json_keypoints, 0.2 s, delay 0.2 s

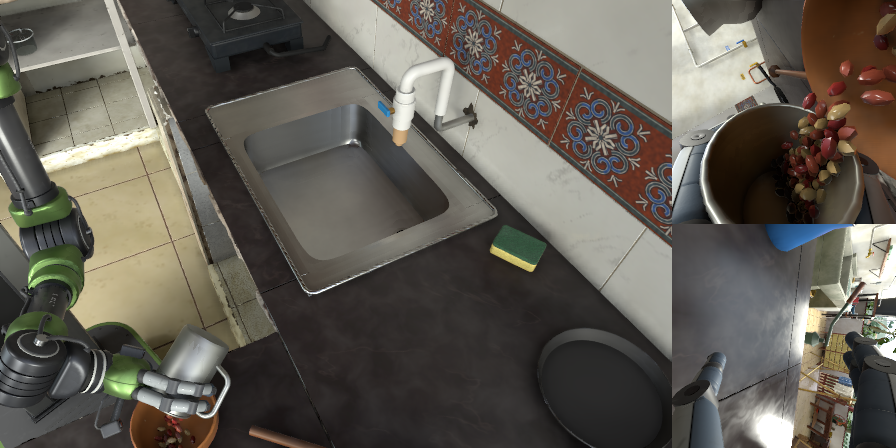R 665 -222 1036, 82 0 -57, 57 0 82, 126, tips 0 -75 146, 12 74 147, -12 74 147. L 604 192 1032, 78 57 -25, -48 31 -82, 27, tips 0 20 143, 12 -26 143, -12 -22 144. Camera 937 120 1740, -45 48 -76, 73 69 0
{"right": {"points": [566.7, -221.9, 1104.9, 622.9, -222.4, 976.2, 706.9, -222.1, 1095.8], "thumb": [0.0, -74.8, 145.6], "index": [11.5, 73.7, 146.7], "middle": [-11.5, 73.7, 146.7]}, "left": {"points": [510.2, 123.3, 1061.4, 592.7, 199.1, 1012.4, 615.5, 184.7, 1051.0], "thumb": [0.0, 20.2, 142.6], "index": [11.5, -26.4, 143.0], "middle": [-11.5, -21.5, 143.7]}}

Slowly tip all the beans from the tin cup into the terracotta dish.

{"right": {"points": [566.6, -221.7, 1105.0, 622.9, -222.3, 976.3, 706.8, -221.9, 1095.8], "index": [11.5, 73.6, 146.8], "middle": [-11.5, 73.6, 146.8]}, "left": {"points": [510.9, 117.0, 1056.1, 596.1, 194.6, 1019.0, 612.3, 182.1, 1043.9], "thumb": [0.0, -5.1, 132.4], "index": [11.5, -15.3, 141.8], "middle": [-11.5, -4.2, 139.6]}}
